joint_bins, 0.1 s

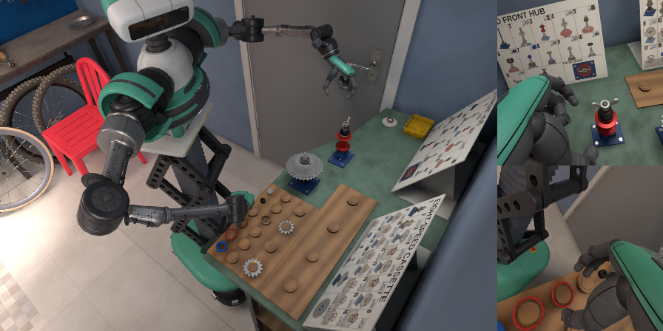R joints 88 79 -123 117 118 -50 -90, 271 -235 69, -1 2 -100, -28 96 2, 53, tips 15 13 124, 24 81 126, 6 81 126, -10 40 66, -22 39 60. L joints 45 59 -39 101 79 -60 25, 525 213 251, -8 -42 -90, -98 19 -1, 40, tips 15 -9 117, 15 -85 118, 6 -43 75, -9 -40 66, -21 -39 60. Torso joints 382. Base. Camera 567 -792 995, -26 62 -74, 95 28 -10

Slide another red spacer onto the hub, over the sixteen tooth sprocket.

127 126 128 126 129 128 125 143 128 128 128 128 128 128 128 128 128 128 128 128 128 128 128 128 128 128 128 128 128 128 107 128 128 128 128 128 128 128 128 128 128 128 128 128 128 128 128 128 128 128
